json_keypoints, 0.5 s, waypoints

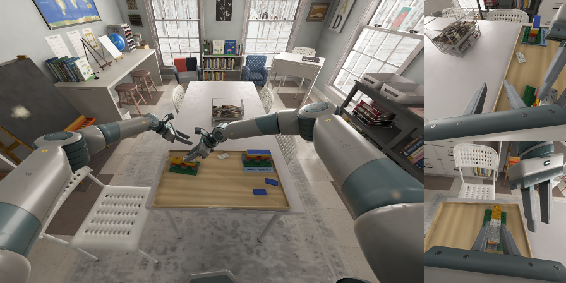R 681 70 99, 16 64 -75, 97 -25 0, 31. L 816 71 97, 24 -64 -73, -94 -35 0, 48. Base. Camera 140 -7 712, 73 -7 -68, -9 -100 0
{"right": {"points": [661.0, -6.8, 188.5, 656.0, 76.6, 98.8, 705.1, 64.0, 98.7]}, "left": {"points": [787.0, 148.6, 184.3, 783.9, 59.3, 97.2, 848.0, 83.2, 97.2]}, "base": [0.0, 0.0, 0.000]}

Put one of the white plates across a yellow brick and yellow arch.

{"right": {"points": [660.9, -7.1, 176.8, 670.9, 72.5, 87.0, 690.2, 67.5, 86.9]}, "left": {"points": [787.0, 148.6, 184.3, 784.0, 59.3, 97.2, 848.0, 83.2, 97.2]}, "base": [0.1, 0.0, 0.000]}
